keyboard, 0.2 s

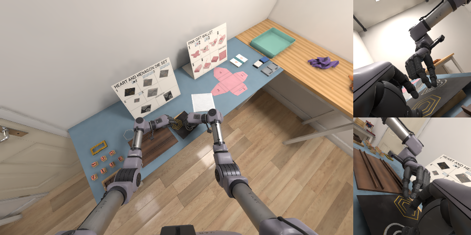R 71 795 301, -39 92 3, -91 -38 17, 9, tips 15 30 124, 22 64 125, 5 43 74, -11 40 66, -27 37 60. L -24 793 306, 66 73 20, -66 68 -32, 7, tips 15 -31 124, 22 -63 126, 5 -43 74, -11 -40 66, -27 -37 59. Base. Head -3 66. Camera 831, 0 91 41, 100 0 0

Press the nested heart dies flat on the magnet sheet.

R> a1 f1 L> z2
